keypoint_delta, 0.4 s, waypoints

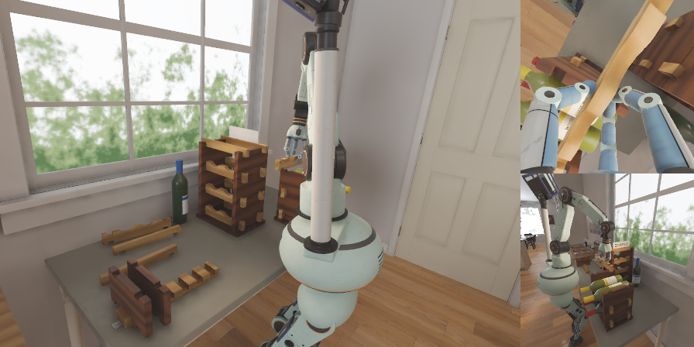R 171 324 1272, -9 97 -21, -81 5 59, 12, tips 0 -24 146, 5 6 143, -7 7 141. Base. Camera 663, 2 30 95, 100 -7 0

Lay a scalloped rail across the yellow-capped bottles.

R503499498489500507508499493t499520491i492481490m509492494 B515499499
